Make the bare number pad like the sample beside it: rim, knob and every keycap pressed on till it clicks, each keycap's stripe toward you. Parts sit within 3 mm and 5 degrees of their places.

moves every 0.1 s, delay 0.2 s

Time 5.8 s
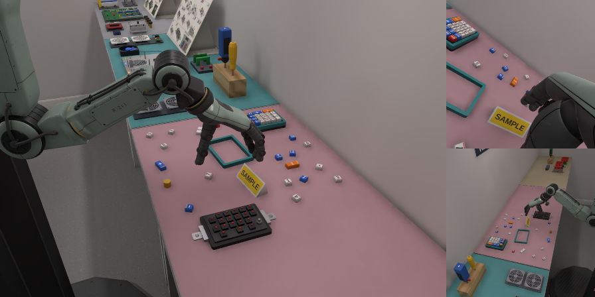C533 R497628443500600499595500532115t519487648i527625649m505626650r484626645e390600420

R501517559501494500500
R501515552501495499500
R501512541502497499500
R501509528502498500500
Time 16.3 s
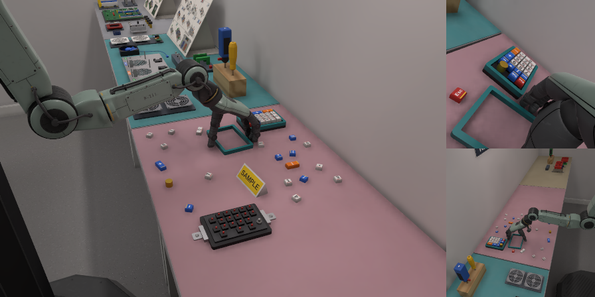C533 R501648492500600500591500541110t519491649i527620650m505621650r484621646e399596436

Rt500505500m500495500
Rt500504500i500497500m500494501r500496500
Rt500505500i500497500r500496500
Ri500497500m500495500r500496500
Rt500504500i500497500m500495500r500496500
Rt500499500i500502500r500496500
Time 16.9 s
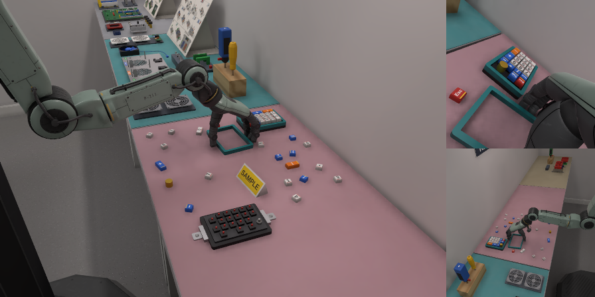C533 R501648492500600500591500541096t520499649i527614650m505615650r484614646e399596436

Rt500507501i500498500m500498500r500500499
Rt500522501i500489501m500494500r500498500
Rt501537499i499480501m500490500r500495500
Rt502541497i499478501m500487500r500492501
R500497500
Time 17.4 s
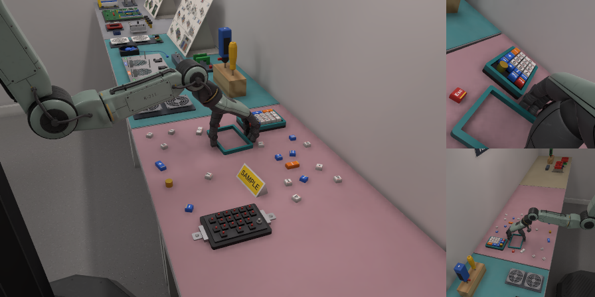C533 R501648492500600500591500541093t520502649i527613650m505614650r484613645e399597436

R500492500i500477501
R501483493500504500500t500539496
R500474481500510500500
R499474467500517500500
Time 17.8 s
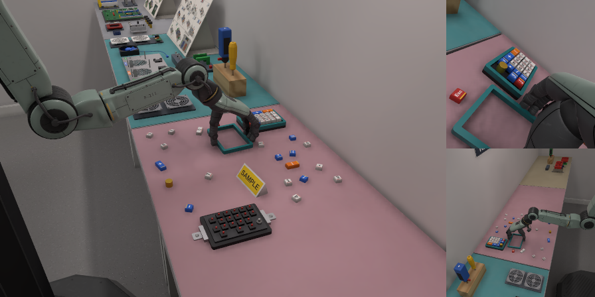C533 R501645492500600500592500540091t521503649i527613650m505613650r483612646e399597436

R499481453500524500500
R499490443500529500500
R499497438500532501500
R499499436499534501500
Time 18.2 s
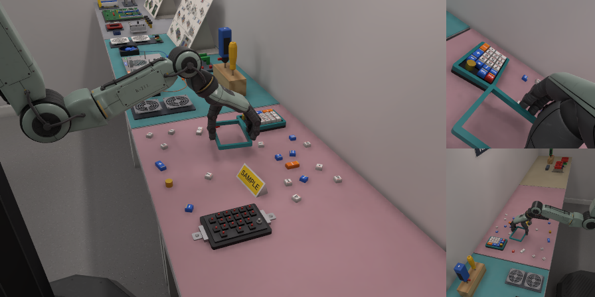C533 R500636475500600501599499511091t521503649i527613650m505613650r483612646e393598432

R499500436499534500500t498539496m501487499r501494500
R499500435499534500500
R499500435498534500500
R499500435498534500500
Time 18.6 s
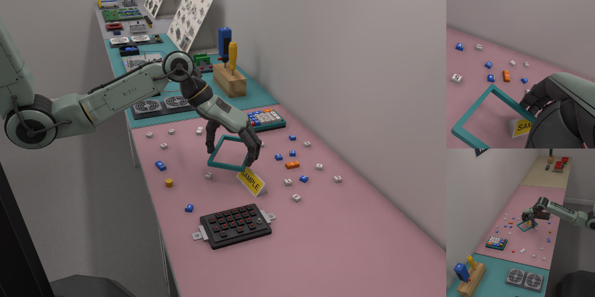C533 R499636447500600502592500461091t521503649i527613650m505613650r484612645e390599428

R499500435499534501500
R499502439499532501500
R499506447498528500500
R499509458498522500500
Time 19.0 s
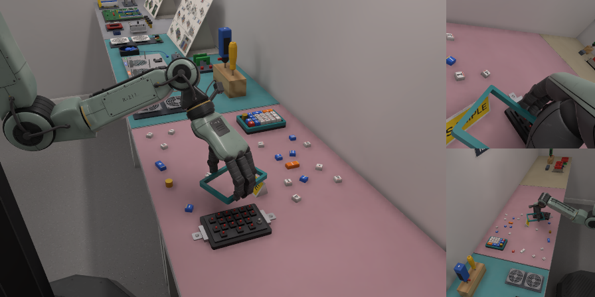C533 R498636419500600502561501421091t520502649i527613650m505613650r484612645e394598427

R500509471499516500500
R500506483499509500500
R500502493
R500500499499501500500
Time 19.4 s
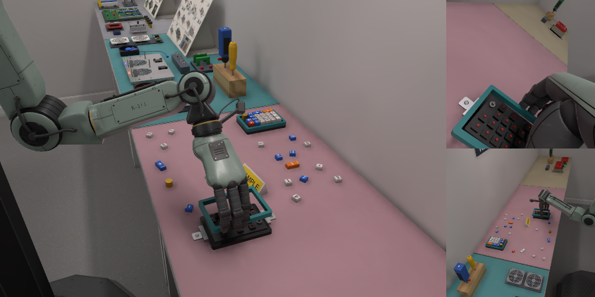C533 R498639402501600501535501406091t520502649i527613650m505613650r484612645e398597425

R500500500
hold
R500502500
R501506499500499501500
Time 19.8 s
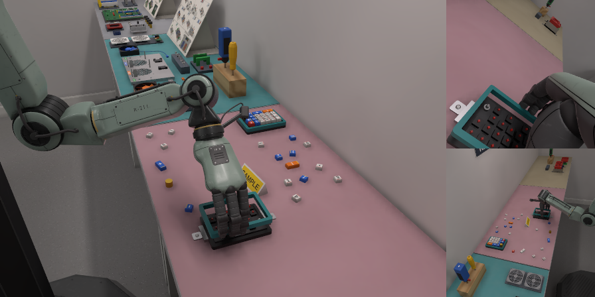C533 R498640401500600500533500406091t520502649i527613650m505613650r484612645e399597425

R501509499
R500510500
R500509500
R500507500
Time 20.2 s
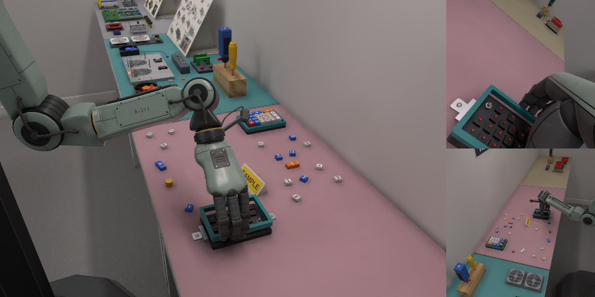C533 R498643401499600500534500406091t520502649i527613650m505613650r484612645e399597425

R500505500
hold
hold
R500505500
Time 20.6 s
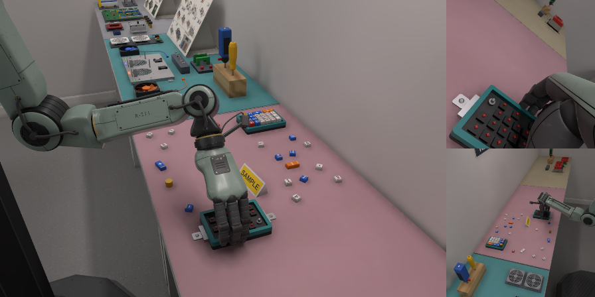C533 R498645401500600500534500406091t519502649i527613650m505613650r484612645e398597425

R500510500
R499515500
R499519500t503541497i500479501m500489500
R499519500
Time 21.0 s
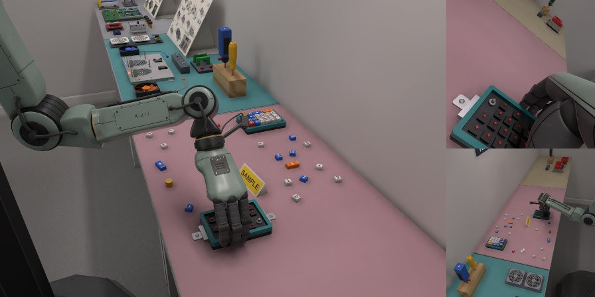C533 R498646401501600499533499406091t519502649i527612650m505612650r484612645e398597425

hold
hold
R499509500t501521500i500490501m500495500r500497500
R499501500t500501500i500499500m500499500r500499500
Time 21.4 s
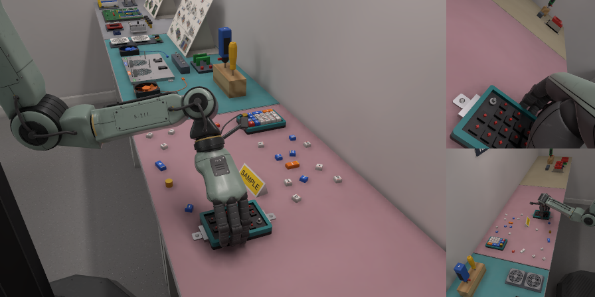C533 R498646401501600499534499406091t519501649i527612650m505612649r484612645e398597425

R499500500t500499500i500501500m500501500r500501500
R499499500
R499498501t500500501i500501500m500501500r500501500
R499496501t499500500i500501500m500501500r500501500
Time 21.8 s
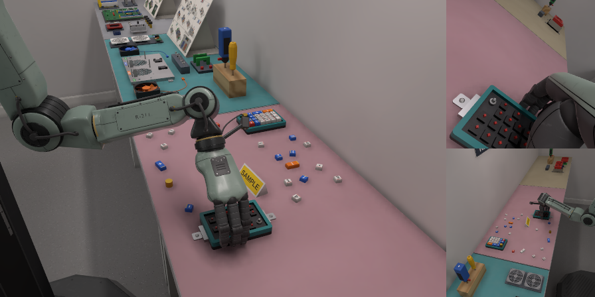C533 R498646401500600500534500406096t519499648i527614650m505614649r484614645e398598425

R500490500t499495500i500504500m500504500r500505500
R501484500t500491499i500508499m500508500r500508500
R500479500t501489499i500510499m500511500r500509500
R500477500m500507500r500507500
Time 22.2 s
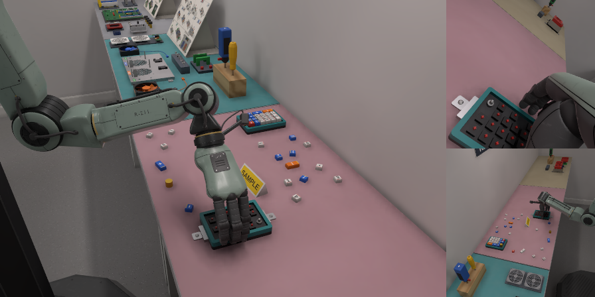C533 R498642401500600500534500406105t518495648i527619650m505618650r484618645e399597425

R500485500i500503500
hold
Ri500498500m500499500
hold
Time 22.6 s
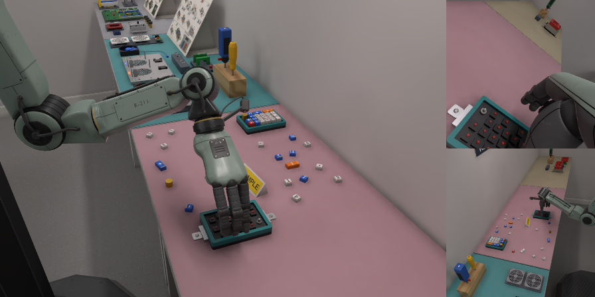C533 R498635401500600500534500406115t519487648i527625649m505625650r484625645e400597425

hold
Ri499504499m500492500r500498501
Ri496505498m501462493r500475501
Ri494505498m502436467r501438482
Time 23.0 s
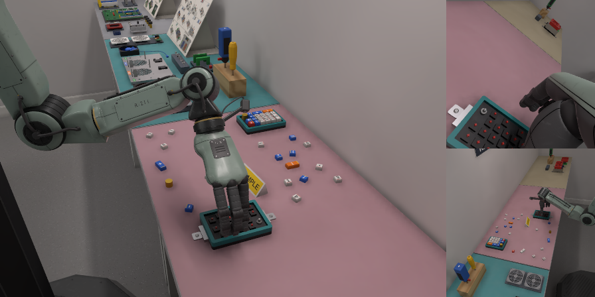C533 R498635401500600500534500406115t519487648i527620651m505623650r484625645e400597425

Ri494504498m503440447r502429452
Rm503467454r503452436
Rm502490475
Rm500497492
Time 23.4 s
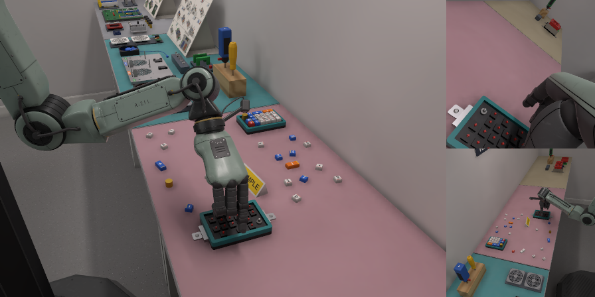C533 R498635401500600500534500406082t519487648i520623649m508554601r486550602e400597425

Rm500500494r500500494
R498500501t500501501i499498501r500500498
R492502507500499500500t500504501i500494501
R483503515499497500500t500508501i500491501m500500499
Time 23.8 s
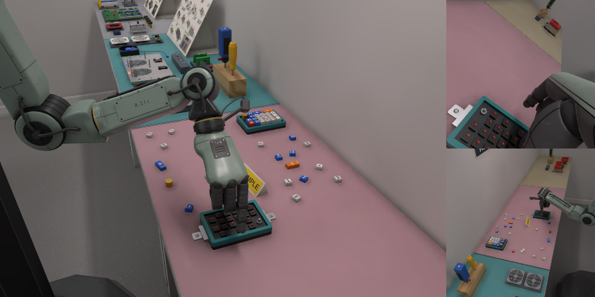C533 R498635401500600500534500406081t519487648i520623649m508553591r486548580e400597425

R473503524499496500500t500510501i500490500
R465501531500495499500t500510500i500490500
R460500535500495499500t500507500i500490500
R458502537499494500500t500505499i500490498
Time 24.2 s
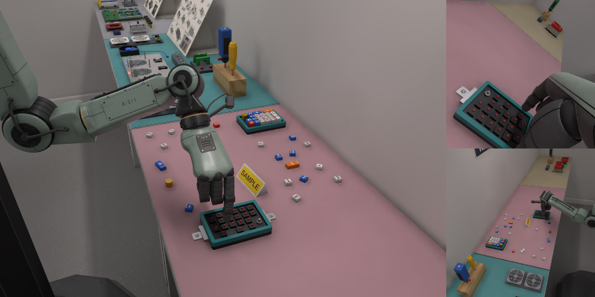C533 R487636411501600499539499408065t520498650i520610650m508553590r487549580e388599426

R458510537499494500500t500503498i500489491
R459517537500494500500t500506499i501490486
R463517533500495501500t500508499i502491483
R469515528500496501500t500509496i502491489
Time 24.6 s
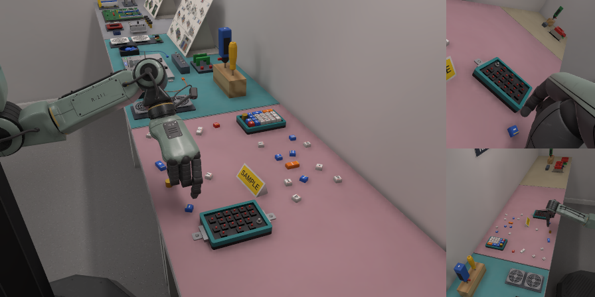C533 R469640428502600497547496412050t520505649i520595642m508553590r487549580e371600422

R477512520501497500500t501511488i502491494
R485509513501497501500t502512482i502490499
R493505507t502510484i501495500
Rt501509491i500496500
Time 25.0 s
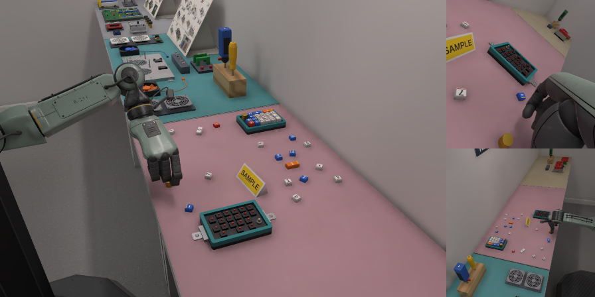C533 R458645437502600496552496415030t521519638i523584630m508553590r487549580e365599417

Rt501509497
Rt500509499
Rt499498501i500497499m500500499
Rt501504497i502490496m500500497r500500497
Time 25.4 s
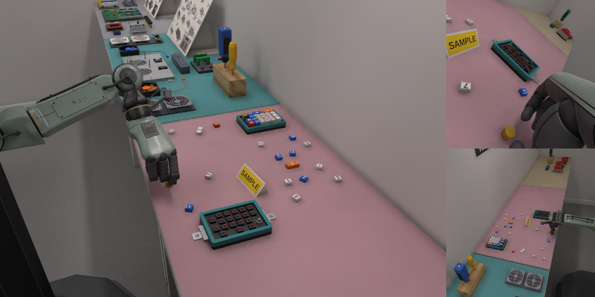C533 R457646438502600497552496415017t522530629i523580631m508553590r487549580e365599417

Rt501500500i500499500m500499500r500499500
R500501500t500504500i499502501m500500501r500500501
R502505501
R504509502
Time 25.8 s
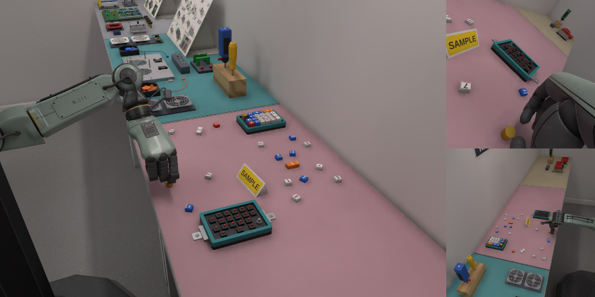C533 R457646438502600497552497415014t523532628i523577630m508552589r487548579e365599417

R504511501t500501500i500501500
R502513501
R501510501
R500505500
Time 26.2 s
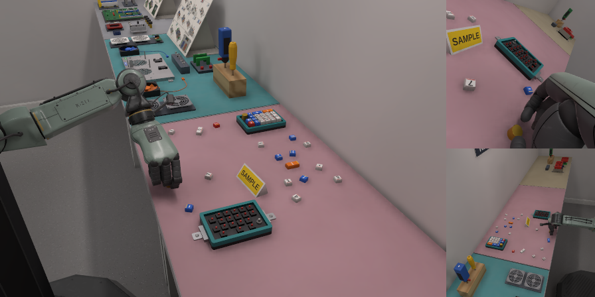C533 R459651439501600497552497415014t522533629i523579630m508553590r487548580e366599418

R500502500
hold
hold
Rt500501500i500498500
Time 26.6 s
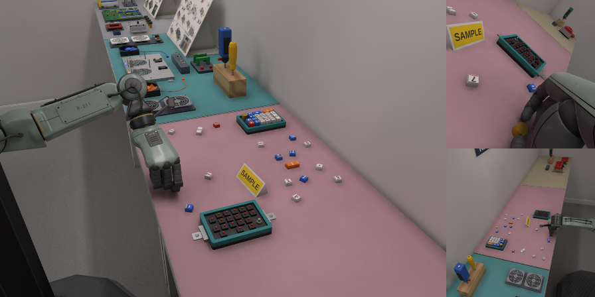C533 R459652439502600497552497415013t522533629i523579630m508553590r487548580e366599418

Rt500505500i500495500
hold
Ri501495500
Ri501495500
Ri501495500
Rt500498499i500499499
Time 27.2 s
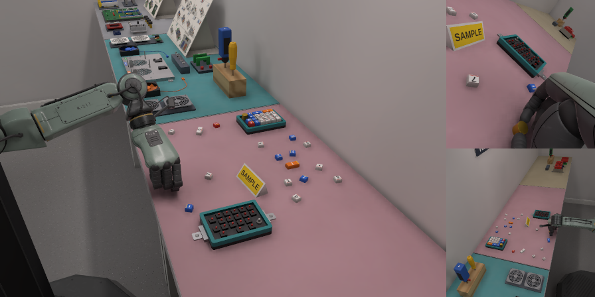C533 R459652439502600497552497415006t522538629i524574631m508553590r487548580e366599418

Rt501501498i500499498m500500498r500500498
Rt501504497i500497497m500499496r500500496
hold
Rt500505499i500495499m500500496r500500496
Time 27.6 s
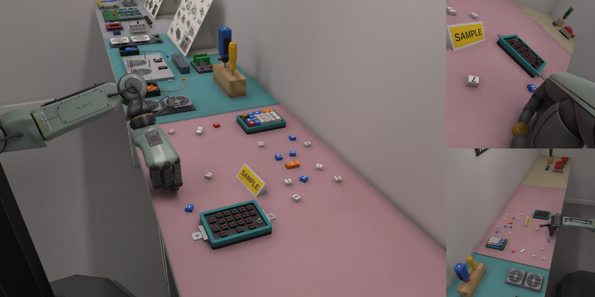C533 R459652439502600497552497415006t522537628i524572630m508553589r487549579e366599418

R500495500m500500496r500500497
R502489499500499499500i501495499m500500496r500500497
R509480493500494500500t501505498i501495498m500500496r500500497
R518474487500488500500t501506498i501494498m500500496r500501497
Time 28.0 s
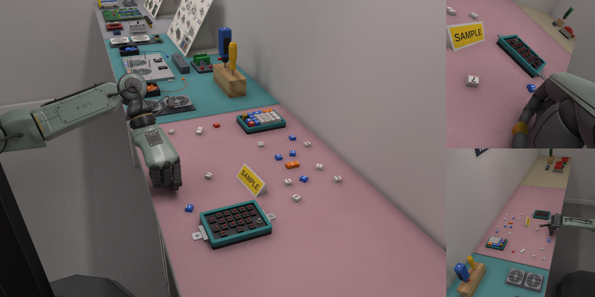C533 R459651439502600497552496415004t522538628i524572630m508552583r487549574e366599418

R528477482500482500500m500500496r500501497
R534484478500478500500
R535491476500477499500m500501497r500501497
R535497477500477499500
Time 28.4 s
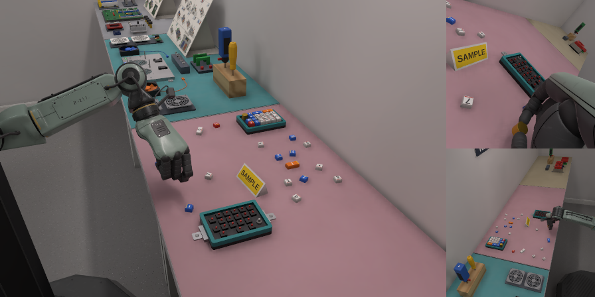C533 R469641432502600498570497428004t522538628i524571630m508552578r487550571e365599420

R534499478500477499500
R534500477500478499500m500501499r500502499
R535500477500478499500
R535500477500477499500
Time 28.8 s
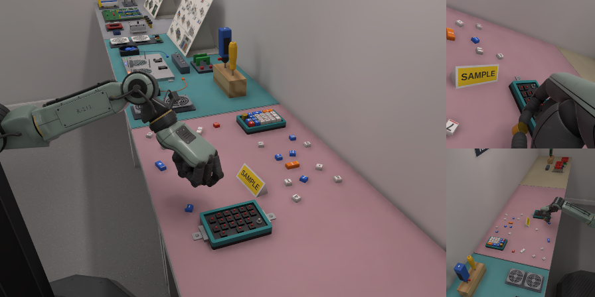C533 R484639422502600499590498457005t522538628i524571631m508553576r487550568e371600424

R534500477500477499500
R534500477500478499500
R534502477500478499500
R534507477500478499500
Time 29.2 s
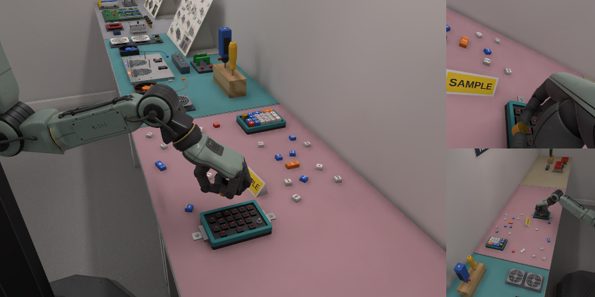C533 R499639412502600500600498491005t522538628i524571631m508554576r487552568e386599422

R531510479500480499500
R523509484500485499500
R514506491500491499500
R505503497500496499500
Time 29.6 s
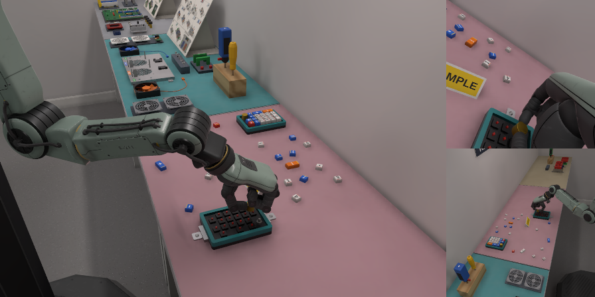C533 R513643402503600501597497522005t522538628i524571631m508554576r487552568e403596415

hold
R499500500500500500500
R500500500
R501501500
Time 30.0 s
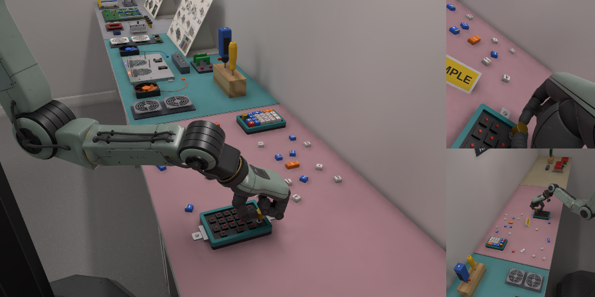C533 R515644400504600501596496528005t522538628i524571631m508554576r487552568e405595414

R500504500
R500506500
R500507500
R500505500
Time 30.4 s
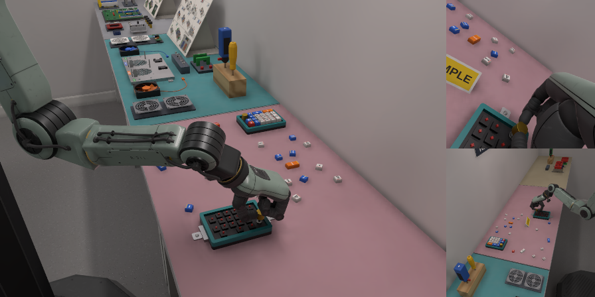C533 R515645400503600501596496528005t522538628i524571631m508554576r487552568e405595414

R500503500t500505499i501494497
hold
hold
Rt501503499i501497499
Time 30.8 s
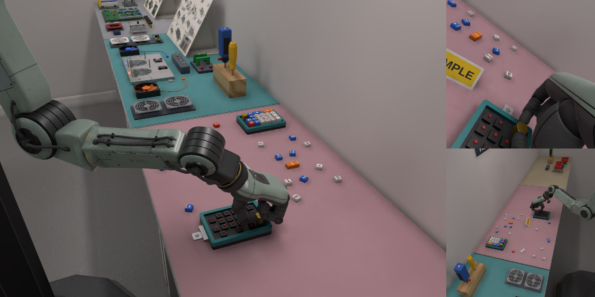C533 R515647400503600501596496528005t522538628i524571630m508554576r487552568e405595414

Rt500501500i500499500
Rt500500499i500501500
Rt500499500
Ri500501500
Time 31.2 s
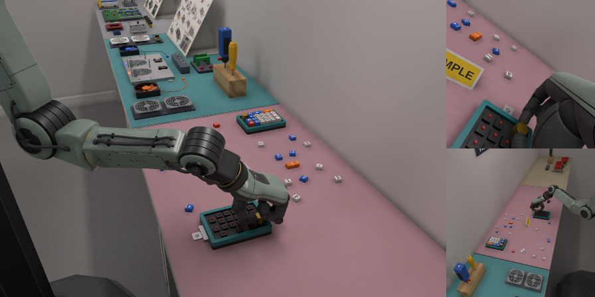C533 R515647400504600501596496528006t522537629i524571631m508554576r487552568e405595414

Rt500499500i500501500
Rt500496500i499505500
Rt500493500i499508500m500499506r500498505
Rt500495500i499506500m500498509r500499506
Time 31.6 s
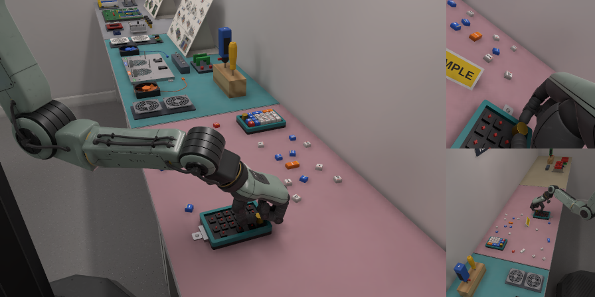C533 R515647400503600501596496528008t522536629i524573631m508554576r487552568e405595414

Rt500499500m500499510r500499506
Rt500503500m500500507r500499506
Rm500500505r500498505
Rm500500503r500498505
